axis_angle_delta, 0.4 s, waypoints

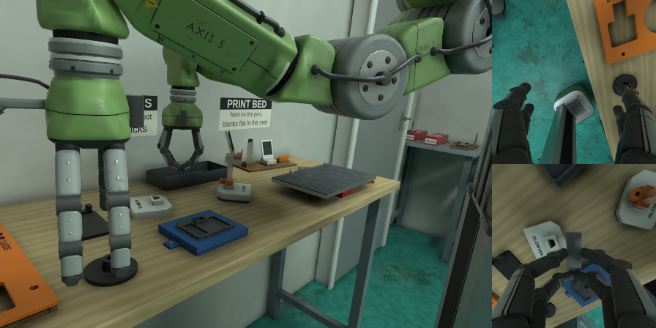R 538 90 116, 1 0 -100, -75 -66 0, 15, tips 18 -15 146, 18 16 145, -18 5 142, -18 -5 142. L 327 492 164, 0 0 -100, 82 -58 0, 126, tips 18 74 147, 18 -74 147, -18 -74 147, -18 74 147. Base. Camera 53 697 318, 44 -86 -24, -88 -47 7

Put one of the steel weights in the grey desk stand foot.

right position: -10.9 9.1 -3.1; rotation: -0.01 0.01 1.00 26.4; gripper: 0.0; thumb: 0.0 2.6 -1.4; index: 0.0 -3.7 -2.1; middle: 0.0 -2.4 -1.5; ring: 0.0 2.5 -1.5
left position: 0.0 0.0 0.0; rotation: 0.96 -0.29 -0.01 0.1
base: 0.0 0.0 0.0
